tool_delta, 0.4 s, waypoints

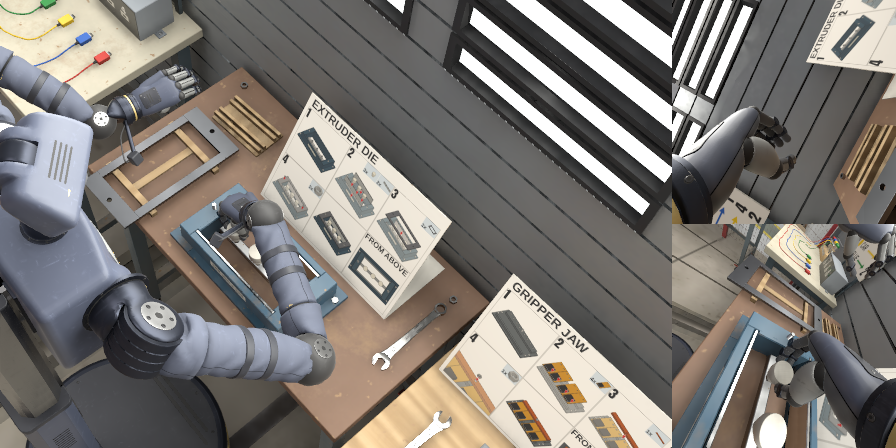R -122 1759 974, -1 100 0, -55 0 84, 28, tips 9 25 124, 25 67 125, 6 69 125, -10 43 56, -22 42 51. L -232 1624 1248, 46 58 67, -74 67 -6, 20, tips 15 -29 124, 21 -64 125, 4 -64 125, -12 -65 121, -28 -66 109. Base. Camera 2677, 5 87 49, 100 -6 0

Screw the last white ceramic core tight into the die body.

R501500500500500503487t501500500i500500500m500500500r500500500l500500500 L500501500500500500499t500500500r500500500l500500500 B500500500
